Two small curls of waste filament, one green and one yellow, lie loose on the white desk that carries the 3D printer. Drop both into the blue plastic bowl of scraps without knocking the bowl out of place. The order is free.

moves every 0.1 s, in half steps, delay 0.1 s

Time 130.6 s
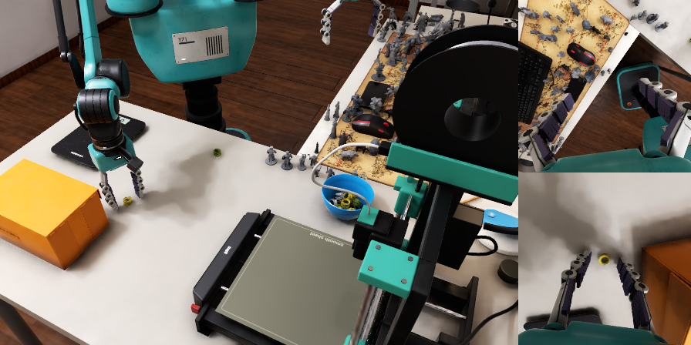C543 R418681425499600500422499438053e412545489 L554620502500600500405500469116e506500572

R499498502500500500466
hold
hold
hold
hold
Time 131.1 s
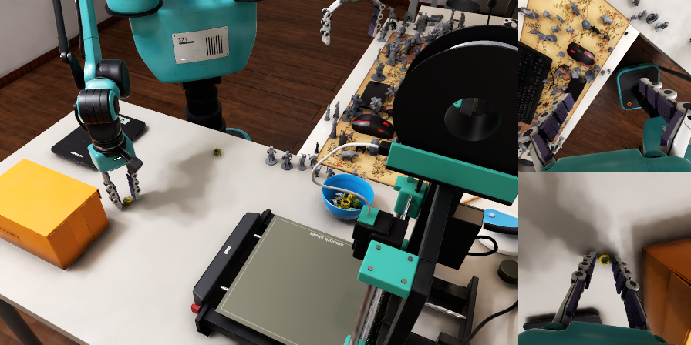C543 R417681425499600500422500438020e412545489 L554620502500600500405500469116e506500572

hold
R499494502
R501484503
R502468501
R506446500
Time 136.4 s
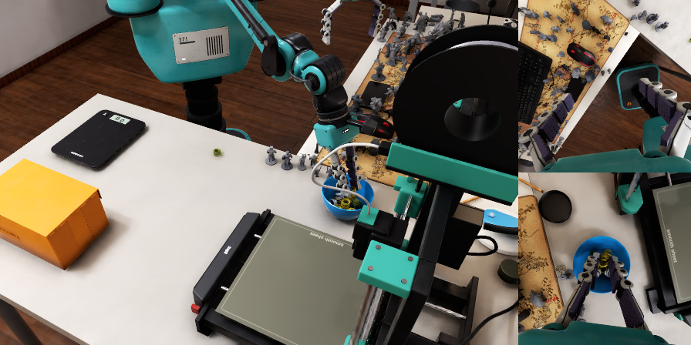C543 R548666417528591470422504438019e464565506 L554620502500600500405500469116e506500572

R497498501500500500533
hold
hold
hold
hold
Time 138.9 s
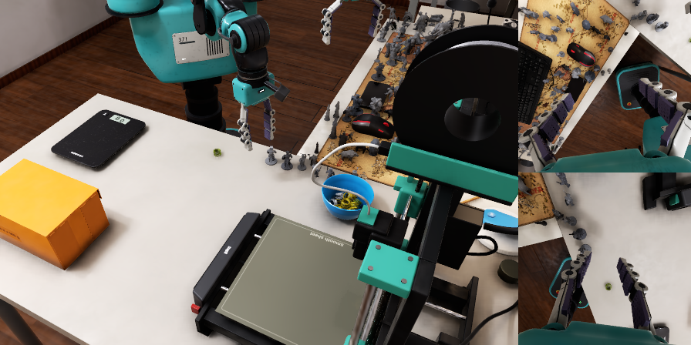C543 R494658452505600496421502438052e447529514 L554620502500600500405500469116e506500572

R389524574517500517500
R395536568516500515500
R416552555513500511500
R437560540
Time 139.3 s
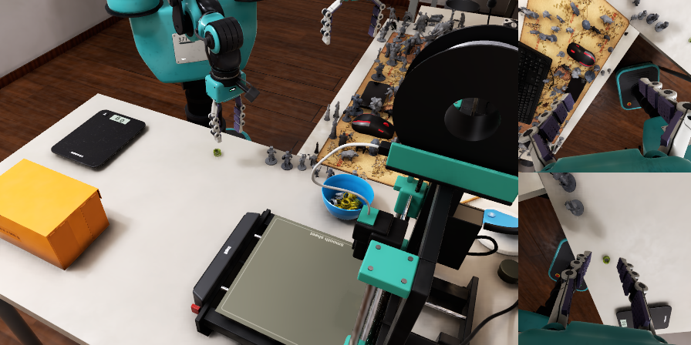C543 R475663465497600505421500438052e443526513 L554620502500600500405500469116e506500572

R463554522
R482542512503500503500
R491522505
R497508503
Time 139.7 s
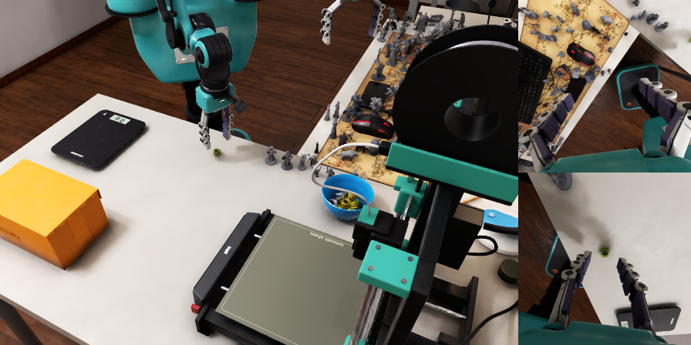C543 R469672469494600507421500438052e443531509 L554620502500600500405500469116e506500572

hold
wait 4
R500498500
hold
hold
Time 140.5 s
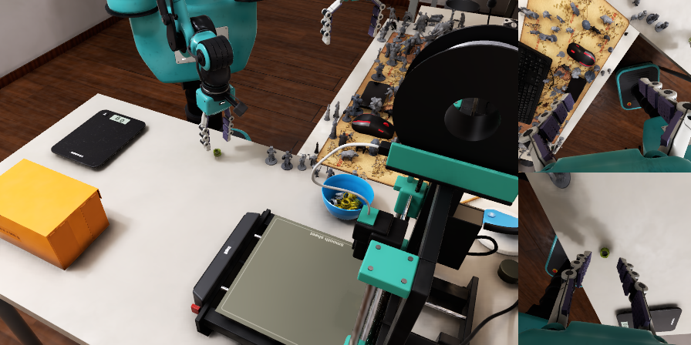C543 R469673469494599508421500438052e444532508 L554620502500600500405500469116e506500572

hold
R497504501
R495514502
R494526504
R494534504
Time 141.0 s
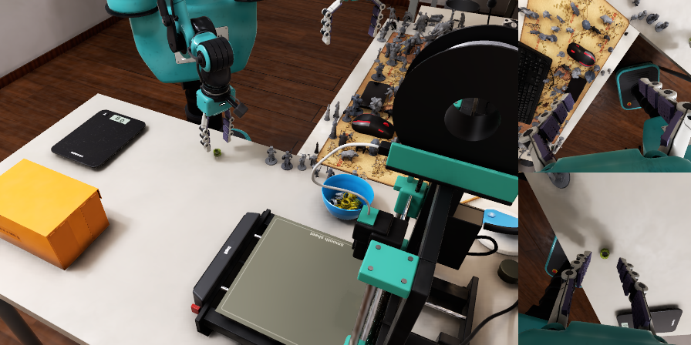C543 R469675469494599508421500438052e444533508 L554620502500600500405500469116e506500572

R495534502
R495526502
hold
hold
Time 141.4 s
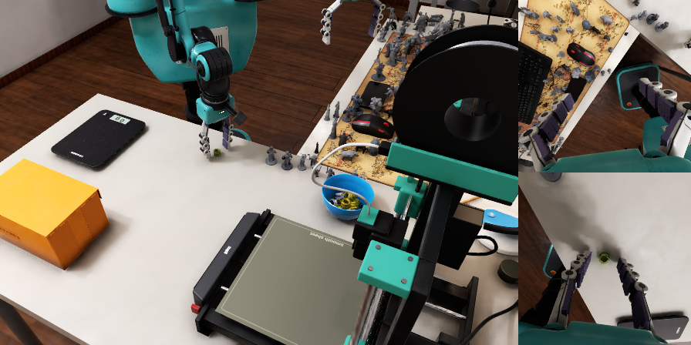C543 R469681469494599508421500438052e446538505 L554620502500600500405500469116e506500572

hold
R499498502500500500466
hold
hold
hold
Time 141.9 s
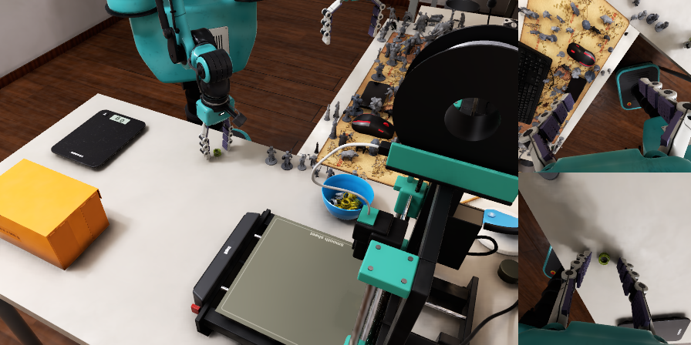C543 R468681469493599508421500438050e446539505 L554620502500600500405500469116e506500572

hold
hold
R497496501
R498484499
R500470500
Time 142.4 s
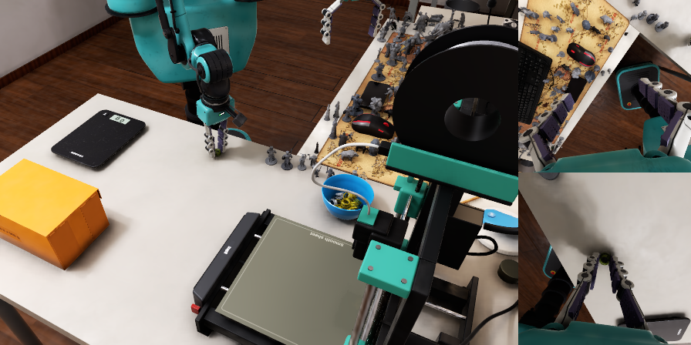C543 R468681469493599508421500438020e446539505 L554620502500600500405500469116e506500572

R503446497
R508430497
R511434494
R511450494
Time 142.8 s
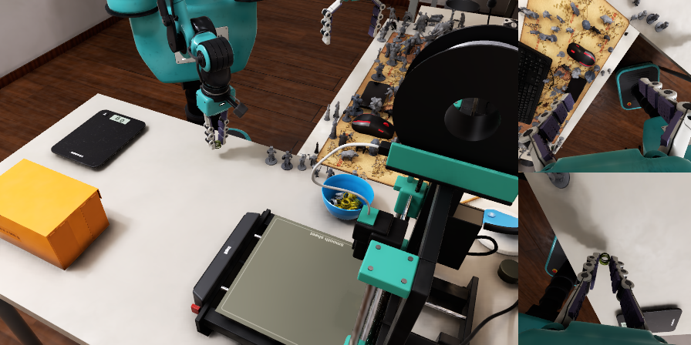C543 R470672469493599508421500438021e444533508 L554620502500600500405500469116e506500572

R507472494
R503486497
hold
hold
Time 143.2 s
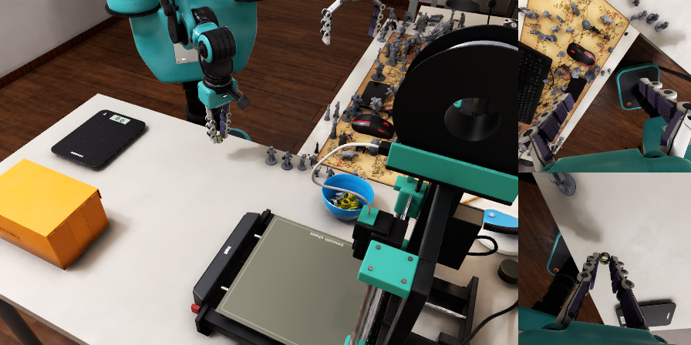C543 R471668468493599508421500438021e443529511 L554620502500600500405500469116e506500572

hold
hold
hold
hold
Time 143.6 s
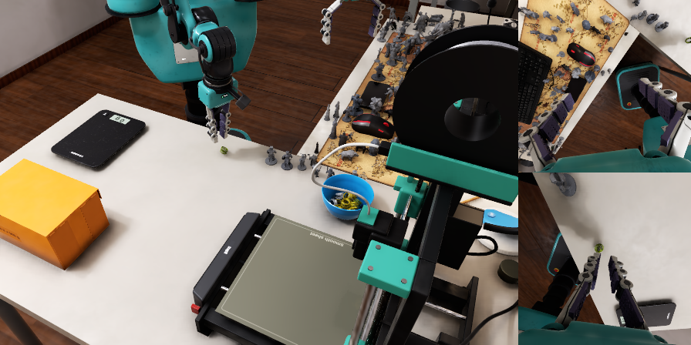C543 R471668468493599508421500438018e443529511 L554620502500600500405500469116e506500572

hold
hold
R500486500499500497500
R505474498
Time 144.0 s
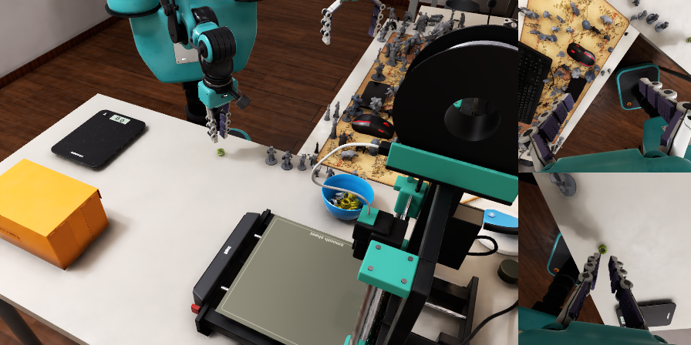C543 R471668468494599508421500438018e443529511 L554620502500600500405500469116e506500572

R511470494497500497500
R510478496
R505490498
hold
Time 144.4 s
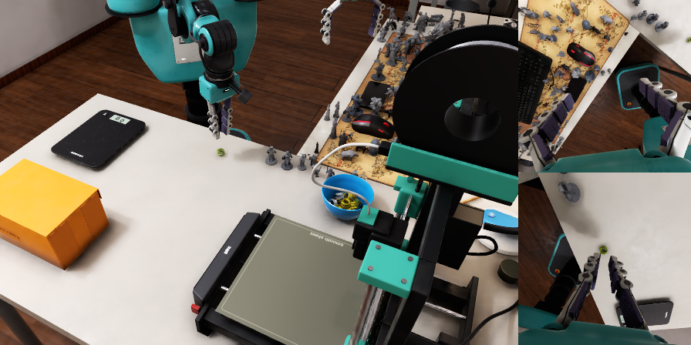C543 R473664467495600507421500438018e442526513 L554620502500600500405500469116e506500572

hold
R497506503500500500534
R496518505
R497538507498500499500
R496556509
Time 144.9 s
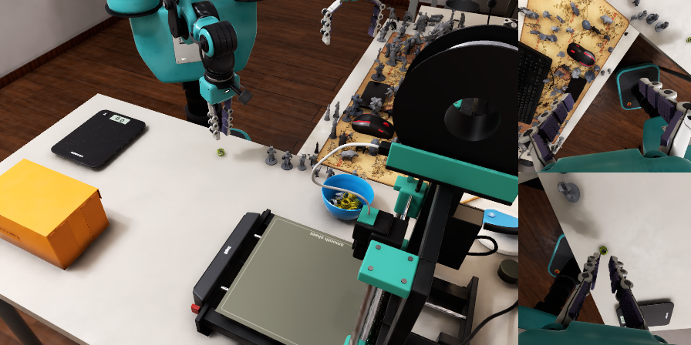C543 R473665467495600507421500438024e442527512 L554620502500600500405500469116e506500572

R496566511
R496566511
R496552509
R496536505
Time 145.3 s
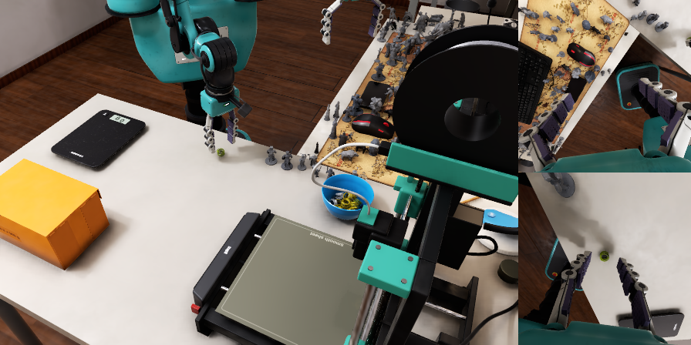C543 R472676468495600506421500438052e446535508 L554620502500600500405500469116e506500572

R497518503
hold
hold
R499498502498500499466
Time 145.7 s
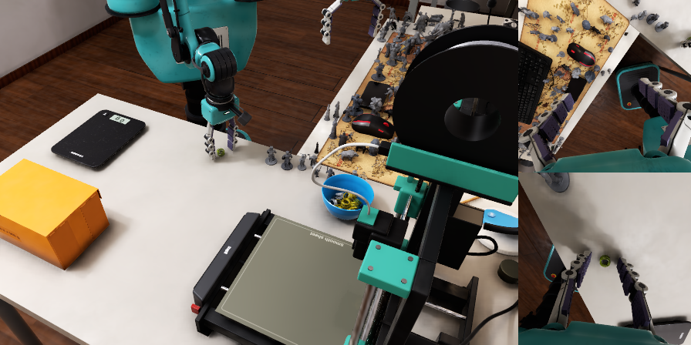C543 R472681469495600506421500438052e447539506 L554620502500600500405500469116e506500572

hold
hold
R497496501
hold
